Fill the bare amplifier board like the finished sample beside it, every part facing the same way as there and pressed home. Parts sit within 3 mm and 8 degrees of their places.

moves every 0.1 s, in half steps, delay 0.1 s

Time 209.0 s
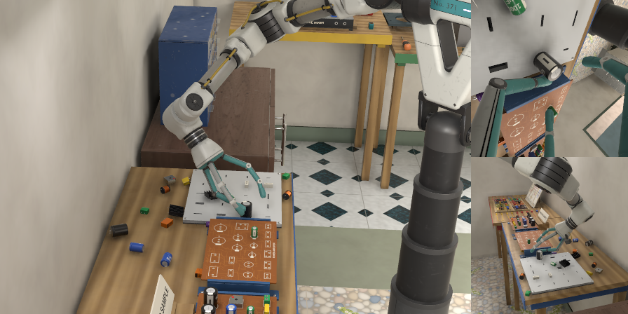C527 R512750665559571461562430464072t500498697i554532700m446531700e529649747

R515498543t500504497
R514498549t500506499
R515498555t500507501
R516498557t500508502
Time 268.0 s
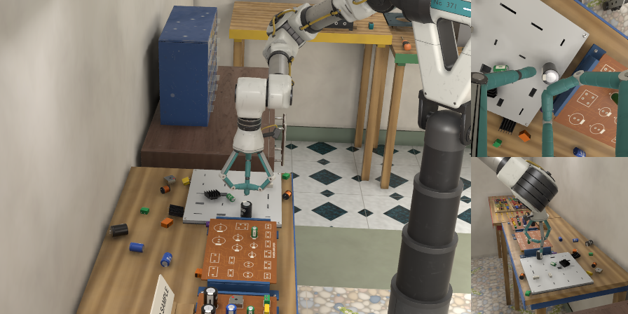C527 R514745670500600500495500400015t500467700i505500663m496499663e544658755

Ri497501506m502502506
Ri499501506m501503506
Ri500501506m500503506
Ri502502506m499503506
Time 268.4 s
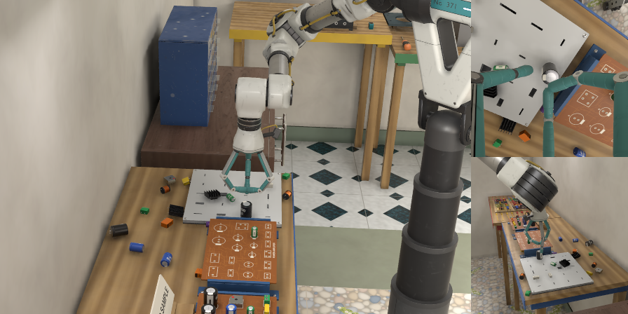C527 R514745670500600500495500400019t500464699i505502673m494502673e544658755

Ri503502507m497503507
Ri504503507m496502506
Ri504503506m495503506
R503496499i505503506m495503506
Ri505503506m495503506
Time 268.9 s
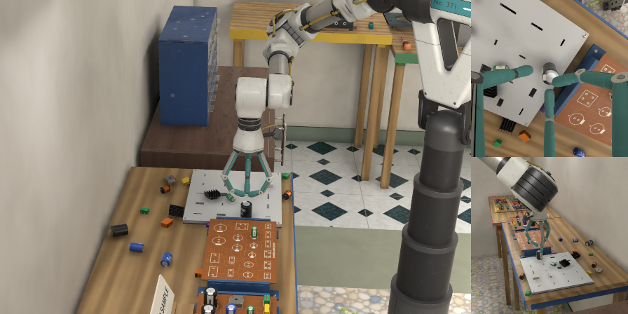C527 R514745670500600500495500400027t500464699i510506683m489506683e544658755

Ri506503506m495503506
Ri506503506m495503506
Ri506503505m494503505
R504498500i506504505m493504505
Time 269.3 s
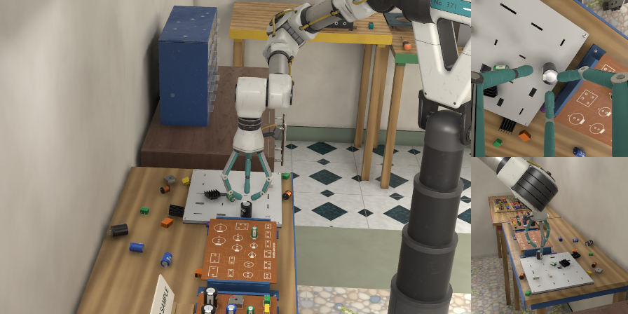C527 R514745670500600500495500400039t500464699i518510691m482510691e544658755

Ri506504505m493504505
R504500500i507504505m493504505
R503506499i507504504m493504504
R503512499i505503503m495503503
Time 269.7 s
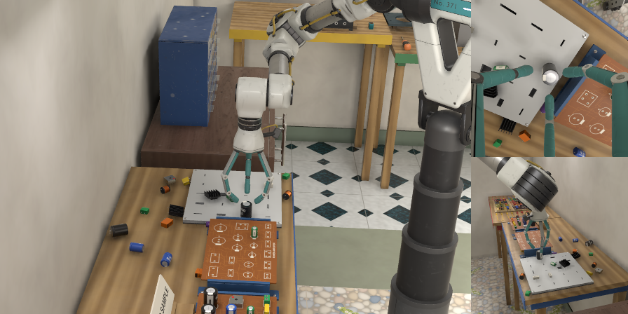C527 R514745670500600500495500400053t500464699i527516697m473516697e544658755

R503520499
R503524499
R503526499
R503524499
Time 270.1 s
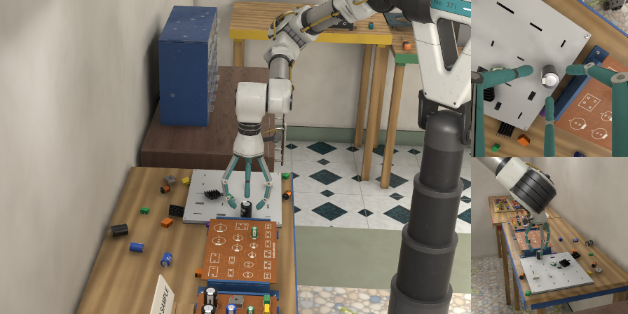C527 R514749670500600500495500400059t500464699i531518699m469518699e544660755

R503518499500500500500
R503510499
R503504499
hold
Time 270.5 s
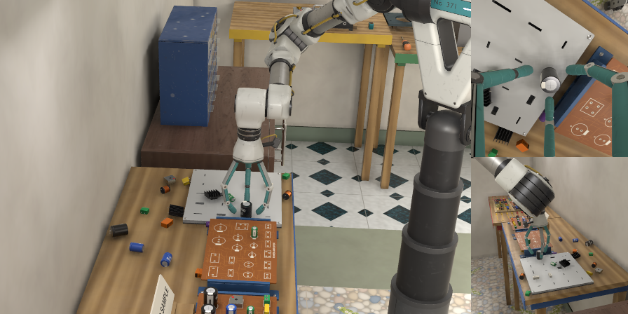C527 R514752670500600500495500400059t500464699i531518699m469518700e545662754

hold
hold
Rt500513500i488493500m510494500
Rt500514501i484491499m516491499
Rt500514501i484491499m516491499
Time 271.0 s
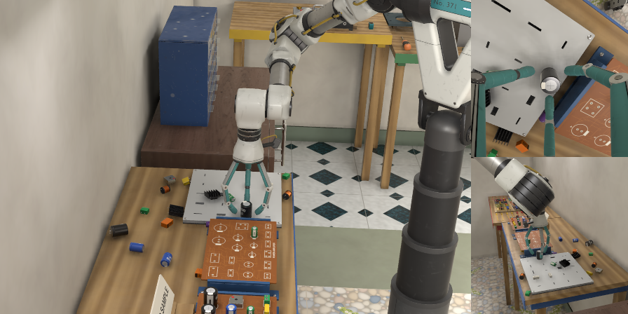C527 R514752670500600500495500400045t500472699i525514700m474515700e545662754

Rt500515500i484491498m516491498
Rt500516498i484491497m516491497
Rt500518497i484491496m517491496
Rt500519496
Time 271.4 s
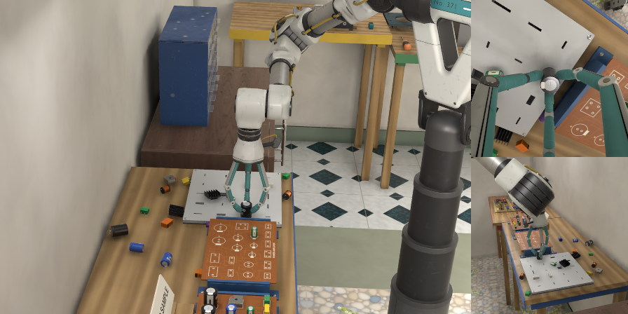C527 R514752670500600500495500400024t500483701i516510701m483509701e545662754

Ri484490495
Rt500517495i483489495m518491495
Rt500516495
Rm518490494
hold
